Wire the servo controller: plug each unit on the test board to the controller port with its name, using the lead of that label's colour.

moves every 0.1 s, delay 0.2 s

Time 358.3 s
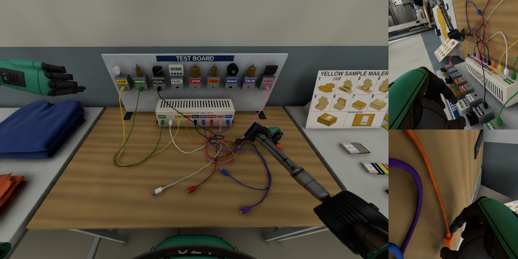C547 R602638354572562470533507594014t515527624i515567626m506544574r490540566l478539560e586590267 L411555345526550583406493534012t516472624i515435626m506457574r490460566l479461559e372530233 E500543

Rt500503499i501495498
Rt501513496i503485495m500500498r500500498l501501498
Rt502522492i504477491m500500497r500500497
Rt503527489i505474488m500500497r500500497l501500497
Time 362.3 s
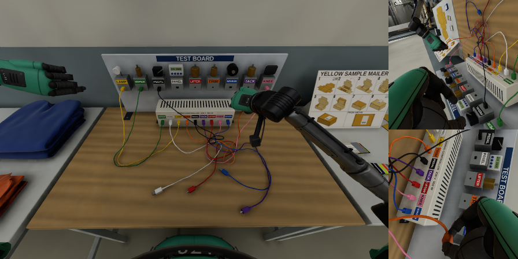C547 R547582359544562565415505553003t516534624i516558625m506545563r490543556l478542551e606576264 L411555345526550583406493534012t516472624i515435626m506457574r490460566l479461559e372530233 E500543

R478495526500480501500
R479495527501480500500
R479495527501480500500
R479495527500481501500
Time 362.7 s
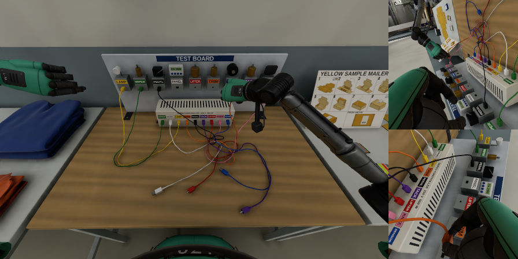C547 R537579370524562575404505526003t516534624i516558625m506545563r490543556l478542551e602573271 L411555345526550583406493534012t516472624i515435626m506457574r490460566l479461559e372530233 E500543

R480497528500482501500
R484504529501485500500
R489513529501489500500
R495520528
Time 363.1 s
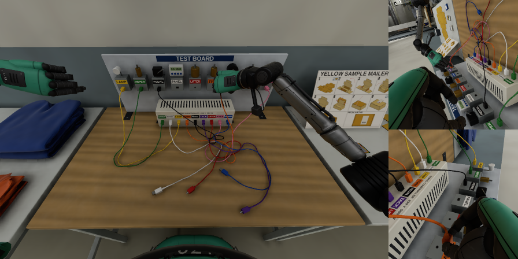C547 R527578382502561579400505499003t516534624i516558625m506545563r490543556l478542551e595569281 L411555345526550583406493534012t516472624i515435626m506457574r490460566l479461559e372530233 E500543

R499523526
R500521521
R500516516
R500508509
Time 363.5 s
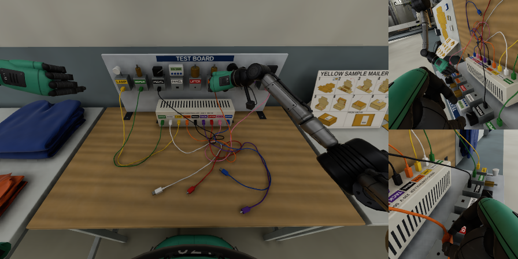C547 R523584393494561579401505489003t516534624i516558625m506545563r490543556l478542551e585569288 L411555345526550583406493534012t516472624i515435626m506457574r490460566l479461559e372530233 E500543

hold
hold
hold
hold
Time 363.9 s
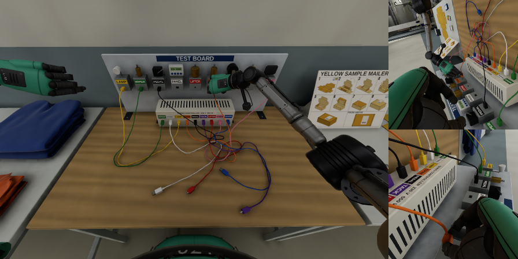C547 R523590399495561579401505489003t516534624i516558625m506545563r490543556l478542551e581568290 L411555345526550583406493534012t516472624i515435626m506457574r490460566l479461559e372530233 E500543

hold
R501500503500501503500
R502500505500503505500
R501500507
